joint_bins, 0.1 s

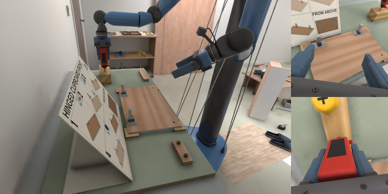R joints 4 40 52 0 -92 -86, 663 -258 180, 0 -1 -100, -99 14 0, 46. L joints 34 -9 120 52 -90 115, 463 260 267, 62 -53 -57, -65 -76 0, 94. Torso joints 819. Base. Camera 821 769 483, -35 -80 -49, -92 38 4

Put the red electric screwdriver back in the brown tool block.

128 128 128 128 128 128 174 128 128 128 128 128 128 255 128 128 128 128
